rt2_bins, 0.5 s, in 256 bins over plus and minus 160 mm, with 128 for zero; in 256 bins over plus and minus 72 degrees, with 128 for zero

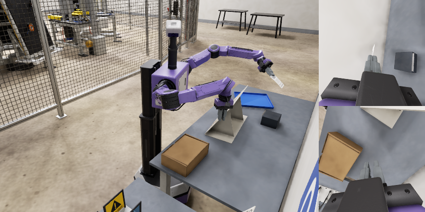R 440 -251 1031, 0 0 -100, 88 47 0, 13. L 703 289 1144, 53 -74 -41, -48 14 -86, 0. Base. Camera 521 -1458 1733, -32 82 -47, 93 36 0

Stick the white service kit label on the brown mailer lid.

0 128 128 128 128 128 128 220 128 128 128 128 128 128 255 128 128 128
